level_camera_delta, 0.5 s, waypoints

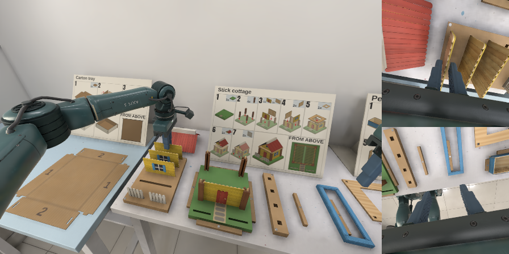R 386 262 210, 0 100 0, 98 0 -18, 55. L -89 380 480, 0 100 0, -23 0 -97, 14. Base. Camera 461, 0 53 85, 100 0 0

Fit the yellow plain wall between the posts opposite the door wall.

L500492500500500500486 B500500500
